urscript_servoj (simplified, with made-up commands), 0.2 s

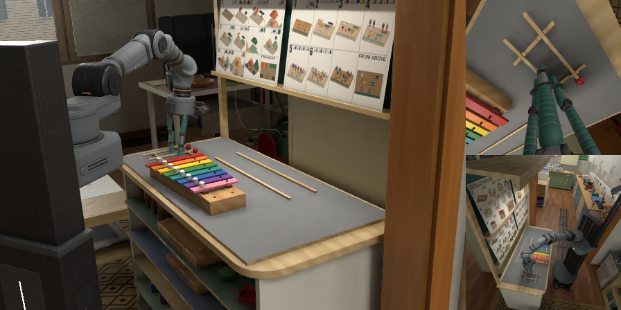R joints -12 7 69 55 -14 74 -164, 667 97 37, -13 9 -99, 58 82 0, 29. Torso joints 765. Base. Camera -839 -883 586, 85 43 -31, 44 -90 -4
servoj([-0.2079, 0.1301, 1.2102, 0.9583, -0.2523, 1.2969, -2.8664])
rq_move(198)
set_torso([0.765])
set_base([0.000, 0.000, 0.0000])

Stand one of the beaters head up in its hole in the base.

servoj([-0.2090, 0.1298, 1.2202, 0.9557, -0.2478, 1.2860, -2.8623])
set_base([0.000, 0.000, 0.0001])
